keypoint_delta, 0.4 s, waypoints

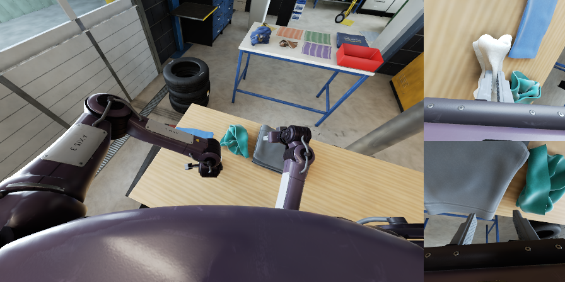R 300 600 388, 0 87 50, -100 0 0, 60. L -9 657 298, 0 85 53, 1 -53 85, 8. Base. Head 0 58. Camera 1560, 0 85 53, 100 0 0

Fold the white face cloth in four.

R500500500 L500532447501478524501479535 B500500500
